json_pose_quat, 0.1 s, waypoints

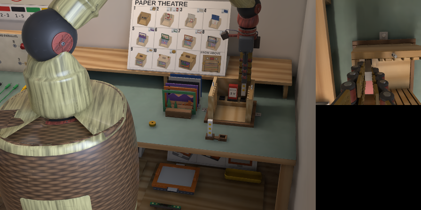R 517 -575 935, 0 0 -100, -97 26 0, 11. Base. Camera -913 -274 1708, 85 2 -52, -1 -100 -5
{"arm": {"position": [0.517, -0.575, 0.935], "rotation": [0.003, 0.610, -0.792, 0.000], "gripper": 0.011}, "base": [0.000, 0.000, 0.000]}

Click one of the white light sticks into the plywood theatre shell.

{"arm": {"position": [0.517, -0.577, 0.923], "rotation": [0.001, 0.611, -0.792, -0.002], "gripper": 0.000}}
